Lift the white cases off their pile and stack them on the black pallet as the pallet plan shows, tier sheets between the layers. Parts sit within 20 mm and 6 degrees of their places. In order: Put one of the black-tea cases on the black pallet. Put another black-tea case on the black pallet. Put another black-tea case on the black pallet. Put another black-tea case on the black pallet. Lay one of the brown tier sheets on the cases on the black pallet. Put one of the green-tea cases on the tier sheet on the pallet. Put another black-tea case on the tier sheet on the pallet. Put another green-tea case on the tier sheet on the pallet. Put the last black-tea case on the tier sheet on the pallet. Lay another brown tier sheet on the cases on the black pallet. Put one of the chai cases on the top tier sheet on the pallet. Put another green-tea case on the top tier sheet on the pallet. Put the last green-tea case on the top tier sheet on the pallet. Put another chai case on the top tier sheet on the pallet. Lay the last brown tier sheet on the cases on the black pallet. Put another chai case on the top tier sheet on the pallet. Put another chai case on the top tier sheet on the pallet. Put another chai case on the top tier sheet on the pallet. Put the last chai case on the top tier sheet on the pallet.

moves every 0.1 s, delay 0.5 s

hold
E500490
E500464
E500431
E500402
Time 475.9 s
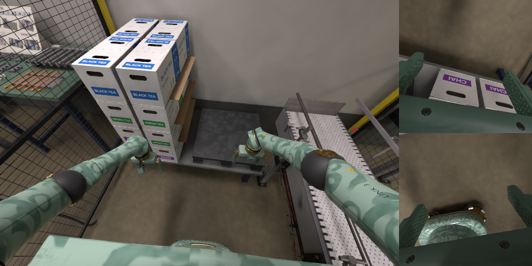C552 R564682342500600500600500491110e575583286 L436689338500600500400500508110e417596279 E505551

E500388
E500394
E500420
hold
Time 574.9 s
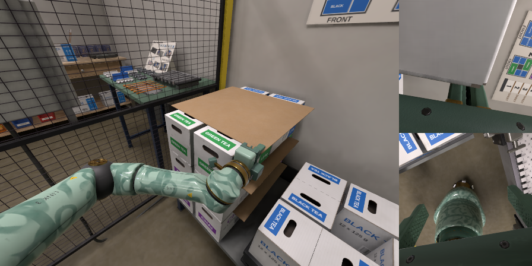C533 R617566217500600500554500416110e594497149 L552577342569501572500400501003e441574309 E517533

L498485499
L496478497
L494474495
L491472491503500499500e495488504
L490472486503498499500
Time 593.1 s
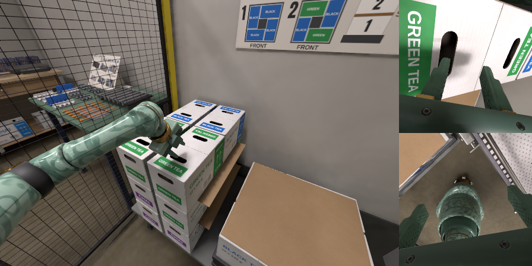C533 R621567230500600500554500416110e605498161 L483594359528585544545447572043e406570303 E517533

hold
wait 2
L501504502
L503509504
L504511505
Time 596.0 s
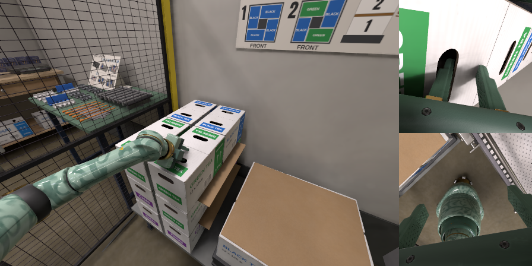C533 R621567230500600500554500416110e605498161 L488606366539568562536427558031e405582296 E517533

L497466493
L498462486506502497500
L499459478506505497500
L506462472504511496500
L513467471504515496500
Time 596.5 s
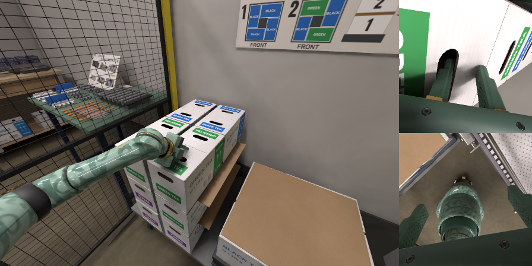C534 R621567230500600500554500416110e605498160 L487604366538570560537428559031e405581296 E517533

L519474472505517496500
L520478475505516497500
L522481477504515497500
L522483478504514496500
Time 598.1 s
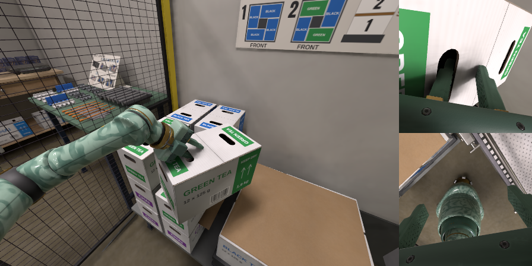C534 R621567230500600500554500416110e605498160 L501582342564568537559426534031e403572300 E517533

B510499487
B515498480
B520497474
B523497469
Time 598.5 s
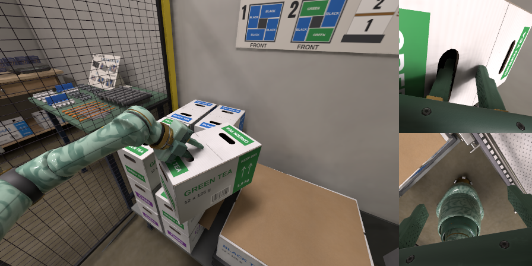C534 R621567230500600500554500416110e605498160 L501582342564567538557426534031e402572300 E517533

B525497466
B527497464
B527497464
B526497466
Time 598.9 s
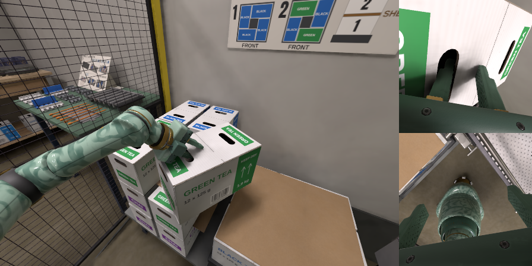C533 R621567230500600500554500416110e605498161 L501582342564567538557425534030e401572298 E517533

B523497469
B520497474
B516498480
B511499486
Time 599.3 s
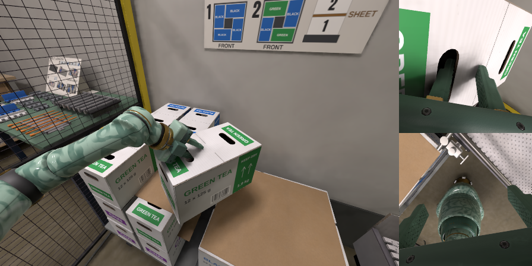C534 R621567230500600500553500416110e605498161 L501582342564567538557425534030e400572297 E517533

L498493498503500497500 B505500493
hold
hold
hold
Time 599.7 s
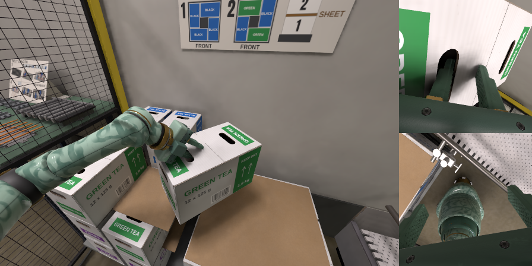C534 R621567230500600500554500416110e605498160 L501582342564566538557425534031e401572298 E517533

hold
L500493498502500496500
L499493497
hold
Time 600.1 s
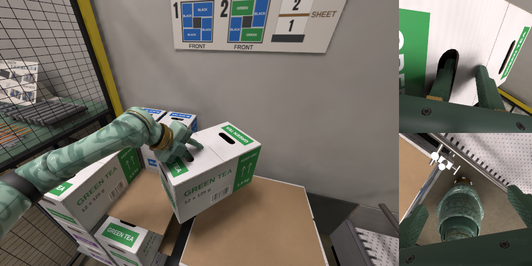C533 R621567230500600500553500416110e605498160 L501582342564566539557425533031e402572300 E517533

hold
hold
L504495493502503497500
L511495488502506497500
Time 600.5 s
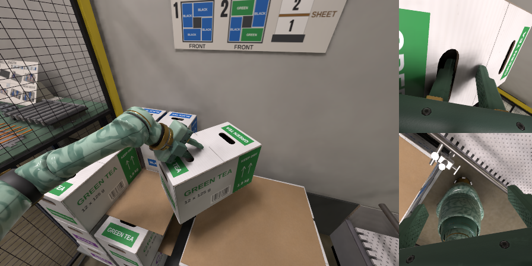C534 R621567230500600500554500416110e605498160 L501582342564566538557425534031e402572299 E517533

L523497480502511496500
L533499475502514496500
L540504470501516496500
L543508467501516497500
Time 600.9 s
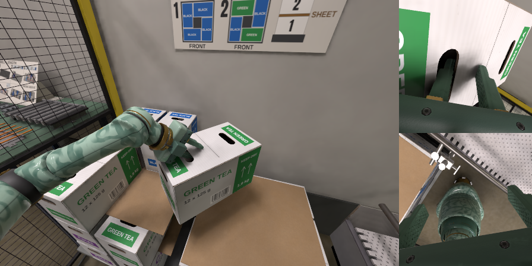C534 R621567230500600500554500416110e605498160 L501582342564566538557425533031e402572299 E517533

L543512466502515497500
L542514466501515497500e537518503
L540517466500515497500e538518500
L539518466500514497500e537517498
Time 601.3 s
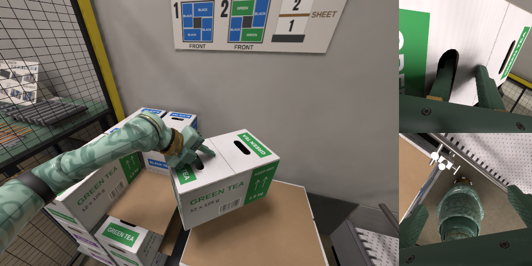C534 R621567230500600500554500416110e605498160 L513584334570566526562425522031e407575302 E517533

L538519466501514497500e536518495
L538520465500514497500e537517494
L537522466499513497500e537516492
L536522468499512497500e536515490
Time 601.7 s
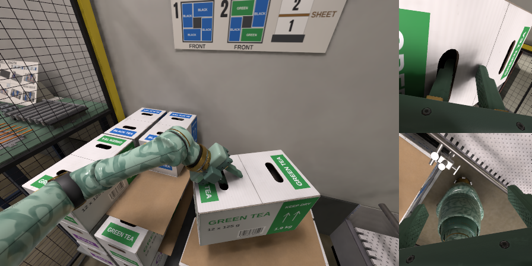C533 R621567230500600500554500416110e605498160 L531592320574566509566425506031e422581305 E517533

L532523470500511497500e534513488
L527521473500510497500e529511487
L518517480499507498500e522509490
L511510487499504498500e514506493
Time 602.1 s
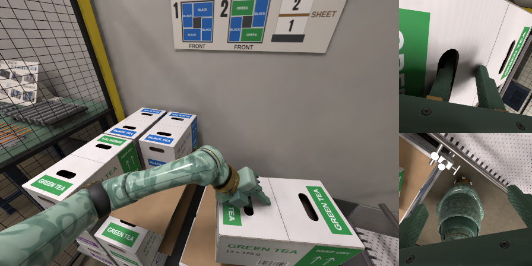C533 R621567230500600500554500416110e605498160 L546602308575566495566425492031e437589304 E517533

L504503493e507504496
L500496497499500496500e502502497
Le500502499
L498493498
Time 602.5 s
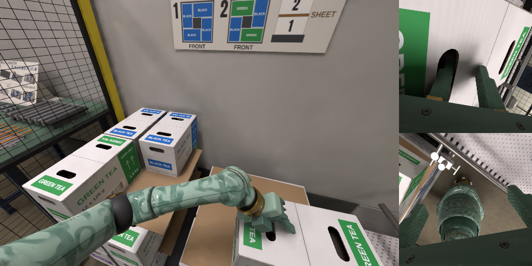C533 R621567230500600500554500416110e605498161 L562615296572566481563425480031e451595299 E517533

L499493498498500495500
hold
hold
L499494499499500497500
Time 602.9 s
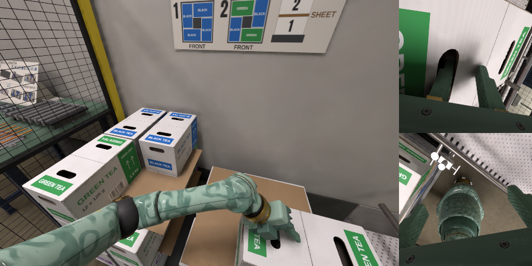C533 R621567230500600500553500416110e605498161 L565619294571567480564426478031e455596298 E517533

hold
L499497499498500496500
L501502498
L502508498498500497500
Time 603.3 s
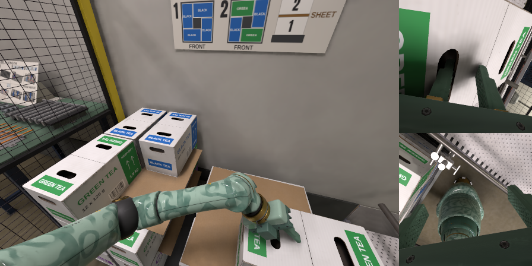C533 R621567230500600500554500416110e605498161 L565619294572566478563425479031e454596297 E517533

L502511498
L501510499498500498500
L499507499499499498500
L498504498
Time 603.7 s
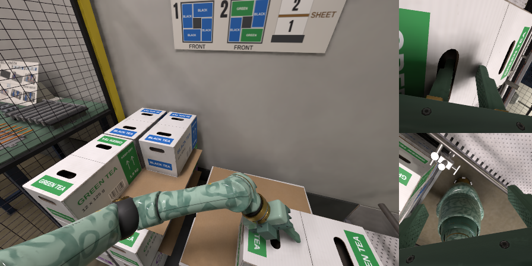C533 R621567230500600500554500416110e605498161 L565620294572566478563425480031e455596297 E517533

L499503499
L499502499
hold
hold
